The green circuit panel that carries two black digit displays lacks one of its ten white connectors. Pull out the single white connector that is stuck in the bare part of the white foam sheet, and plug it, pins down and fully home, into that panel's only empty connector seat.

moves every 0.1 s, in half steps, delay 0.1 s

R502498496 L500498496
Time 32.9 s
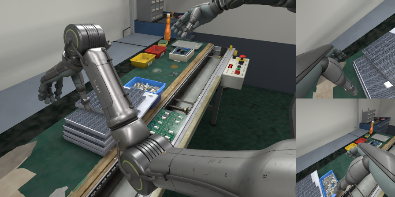C531 R533558484434574485482504598114t518487647i525624648m505625649r485625645l467623622e657525483 L440591395500600500589500455114t518513647i525376648m505376649r485375645l467377622e503593333

hold
Re498518502 L502500498e504494498
R502498498e498522504 L502500498e510490497
Re496528504 Le516484495
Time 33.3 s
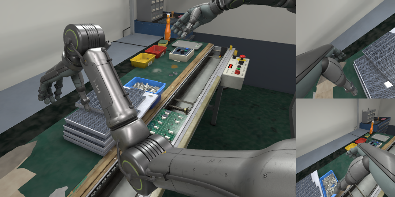C531 R533558484434574485482504598114t518487647i525624648m505625649r485625645l467623622e657525483 L440591395500600500589500455114t518513647i525376648m505376649r485375645l467377622e503593333

Re496532502 Le518478493
Re496534500 Le518476493
Re496532500 L500498496e518476493
R502498496e496528498 L500498496e514478495
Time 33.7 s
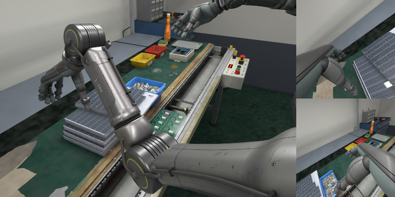C531 R533558484434574485482504598114t518487647i525624648m505625649r485625645l467623622e657527484 L440591395500600500589500455114t518513647i525376648m505376649r485375645l467377622e506591332

R502496496e496522498 Le510482497
hold
hold
hold
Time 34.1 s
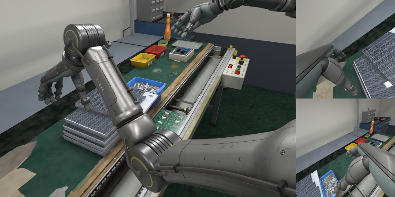C531 R533558484434574485482504598114t518487647i525624648m505625649r485625645l467623622e657530483 L440591394500600500589500455114t518513647i525376648m505376649r485375645l467377622e508588331

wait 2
Ri498500500m500489500r500496501
Ri496500500m500459491r500473498l501485506
Ri494500500m501435464r501433476l505449504
Ri495500499m502444446r503431446l509427476
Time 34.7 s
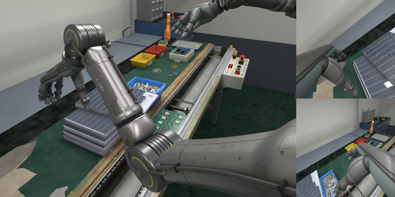C531 R533558484434574485482504598104t518487647i522624648m505595644r485605645l467613627e657530483 L440591394500600500589500455114t518513647i525376648m505376649r485375645l467377622e508588331

Rm501472456r504458442l506444447
Rm501493480l503477449
Rl500499475
Rm501500494r500500493l501501491
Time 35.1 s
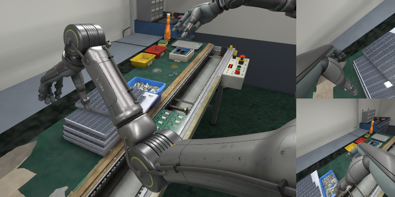C531 R533558484434574485482504598081t518487647i518619649m507552594r488548584l474545576e657530483 L440591395500600500589500455114t518513647i525376648m505376649r485375645l467377622e508588331

Rl501501496 Lt502499500i500499500
Rr500500497l501500498 Lt528482503i501489495m500494499r500498500
Rl500500499 Lt561447492i503477489m500480496r499488496l498497498
Lt567414470i505460474m500461487r497475489l495493496
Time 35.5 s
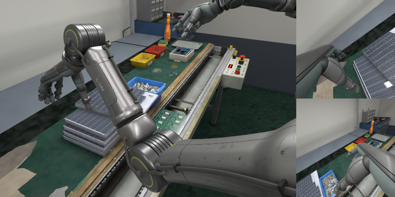C531 R533558484434574485482504598081t518487647i518619649m508552589r488548579l475546571e657530483 L440591395500600500589500455113t536503649i525372647m505372649r485373645l467377622e508588331

Lt533398448i505465474m500454477r496470484l490484488
Lt487414449m501467480r496473482l488479480
Lm501483486r497484488
Lt484483490i501495495m500497496r498489491l496495495
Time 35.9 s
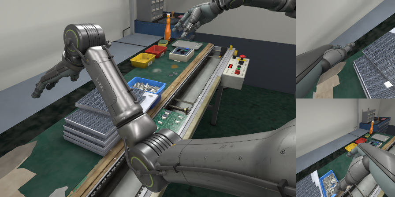C531 R533558484434574485482504598081t518487647i518619649m508552588r488548579l475546571e657530483 L440591395500600500589500455036t574382592i531336623m505320625r480336624l454358607e508588331

Lt496502503i496509508m499513510r499497498l499497497
Lt496520513i489548528m499563526r501536520l501514510
Lt485536515i489588529m501612499r506596511l508559518
Lt470549506i495589514m503606459r508612464l517591490
